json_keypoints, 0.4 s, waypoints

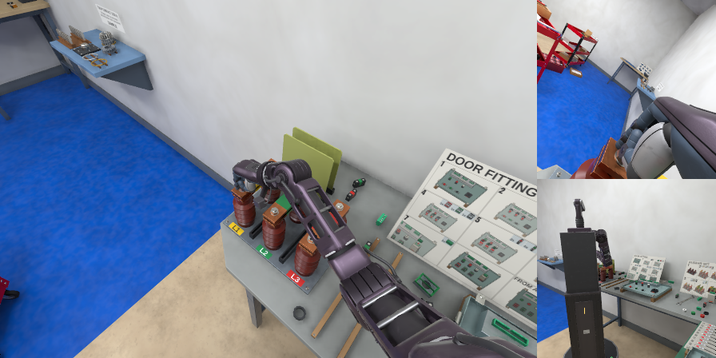R 581 0 175, 19 29 -94, 73 59 33, 0, tips 18 37 68, 15 40 105, 5 37 63, -9 34 55, -19 32 50. Base. Head -9 49. Camera 128 -12 717, 65 -10 -75, -15 -99 0
{"arm": {"points": [558.6, -34.8, 288.1, 574.0, -6.1, 172.2, 588.6, 5.8, 178.8], "thumb": [17.7, 36.7, 67.5], "index": [14.6, 40.1, 104.6], "middle": [4.9, 36.8, 62.7], "ring": [-8.7, 33.7, 55.1], "little": [-18.6, 32.3, 50.4]}, "base": [0.0, 0.0, 0.000], "head": [-0.151, 0.852]}

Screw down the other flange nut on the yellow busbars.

{"arm": {"points": [562.1, -61.2, 287.8, 577.9, -33.0, 171.8, 592.6, -21.2, 178.4], "thumb": [18.3, 37.1, 67.6], "index": [14.0, 38.6, 104.4], "middle": [5.0, 36.7, 63.0], "ring": [-8.7, 33.8, 55.8], "little": [-18.4, 32.3, 50.6]}, "base": [0.1, 0.0, -0.001]}
